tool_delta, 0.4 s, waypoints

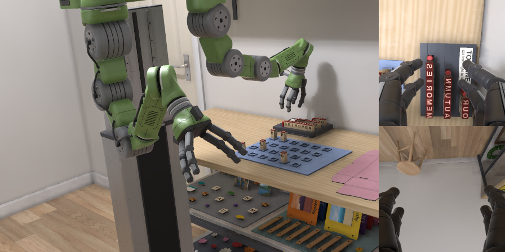R 17 435 1151, 44 71 -55, 77 0 63, 126, tips 18 -74 147, 18 74 147, -18 74 147, -18 -74 147. L 384 601 2225, -19 96 20, 73 0 68, 62, tips 18 40 150, 18 -38 151, -18 -38 151, -18 37 151. Base. Camera 1518, -3 28 96, 99 10 0

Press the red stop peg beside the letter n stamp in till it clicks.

R500499500500500500500 L473402459501493501550t500525496i500474495m500473496r500527496 B500500500
